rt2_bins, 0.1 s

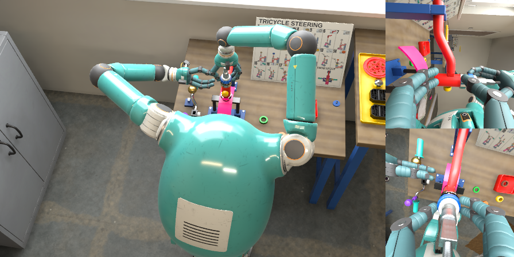R 434 89 291, 0 0 -100, 39 -92 0, 40, tips 0 -31 146, 12 25 146, -12 27 147. L 468 167 218, 13 -99 -2, -1 -2 100, 42, tips 0 30 146, 12 -29 147, -12 -29 147. Base. Camera -630 -194 1704, 48 21 -85, 29 -95 -7

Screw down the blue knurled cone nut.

0 128 128 128 128 128 172 171 128 128 128 128 128 128 128 128 128 128 128 128 128 128 128 170 128 128 128 128 128 128 128 128 128 128 128 128
